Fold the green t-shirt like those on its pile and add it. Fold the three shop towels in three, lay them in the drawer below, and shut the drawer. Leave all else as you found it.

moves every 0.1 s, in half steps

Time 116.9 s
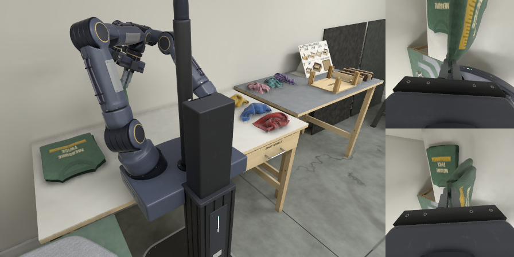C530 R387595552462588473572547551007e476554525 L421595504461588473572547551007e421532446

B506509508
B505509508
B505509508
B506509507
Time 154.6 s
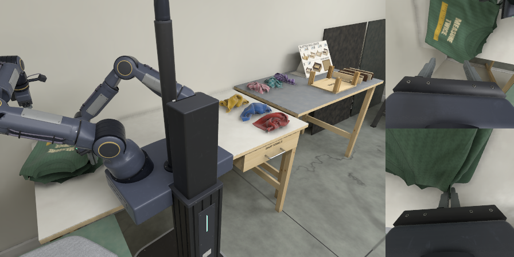C530 R376683482500600500565500576005e432571496 L321616487485596523551527419070e355576401

R503496500 L485510486498502499500
R503494500 L467522474497504498500e490528490
R501494498 L456532466496504499500
R503494500 L451536462496504499500
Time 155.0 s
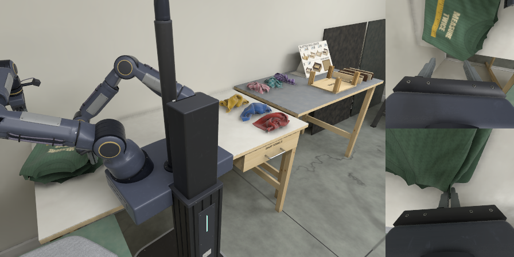C530 R376682482500600500565500576005e433571496 L314621483487597521550525417070e353580399

R504492501 L447538461494506498500
R504492501 L444540459494506498500
R504492501 L444544459493506499500
R504492501 L442548457493508499500
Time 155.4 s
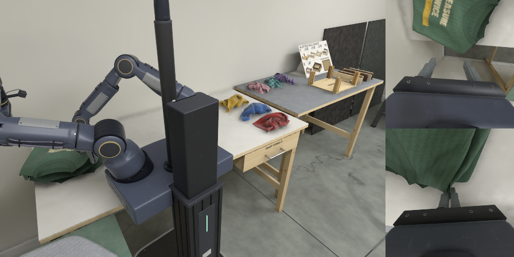C530 R376681482500600500565500576005e433570497 L302630474490598518546520414070e351586399

R503494500 L445550460491508498500
R503494500 L453550463491508498500
L462552470492508497500
L472552478492508497500
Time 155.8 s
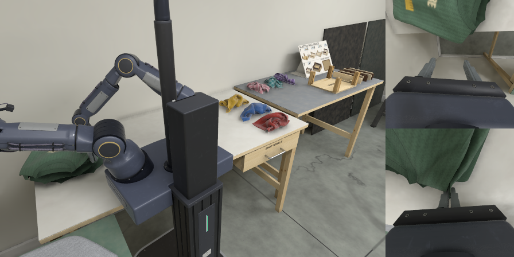C530 R376680482500600500565500576005e434569497 L291642466493599512541514410070e348593401

L481552485491506498500
L490552490493506499500
L498550496494504498500
L497548498494504498500
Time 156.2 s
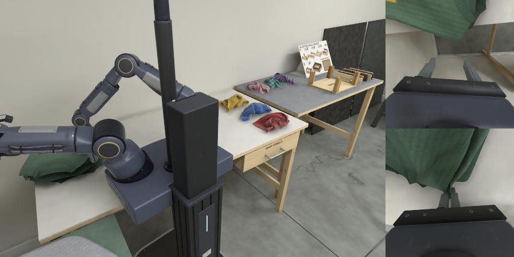C530 R376680482500600500565500576005e434569497 L288654463496600507537508408070e346598403

L497544500494504498500
L499540502496502499500
L498540503497502498500
L498538503497502498500
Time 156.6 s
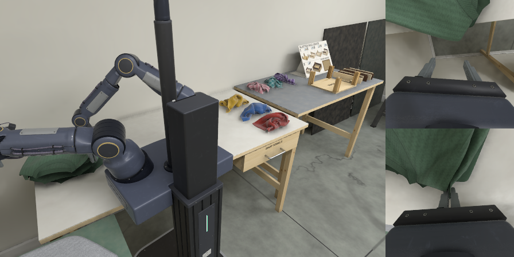C530 R377680482500600500565500576005e434569497 L286664464498600504535504406070e344603407

L499534504496502499500
L501528506496502499500
L500524503497502498500
L500520503
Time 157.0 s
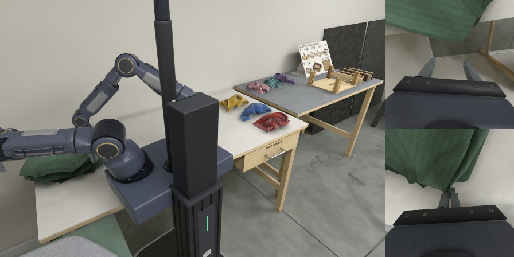C530 R376680482500600500565500576005e434569497 L286671464500600501534501406070e343607410

L502510501
L503502500499500502500
L503496500
hold
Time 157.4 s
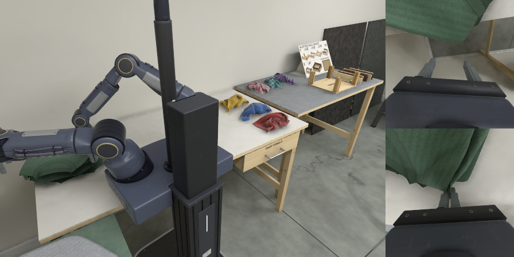C530 R376680482500600500565500576005e434569497 L285673465500600500533500406070e343608411

hold
hold
L502516501
L500532503
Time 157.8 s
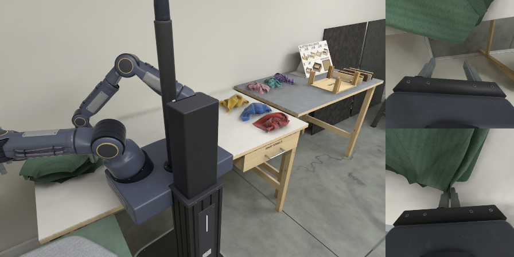C530 R377680482500600500565500576005e434569497 L285675465500600500534500406070e343609411

L502538504
L503534502
L504532501500500500500
L506528502
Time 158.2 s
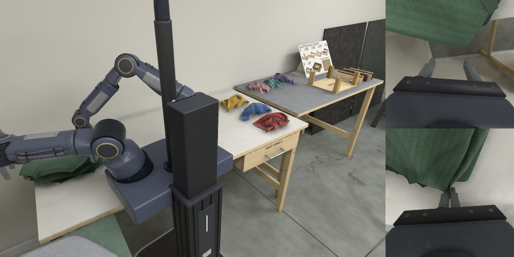C530 R376680482500600500565500576005e434569497 L285683466500600500533500406070e343613412

L506522502
L506516502
L508510503
L512504504
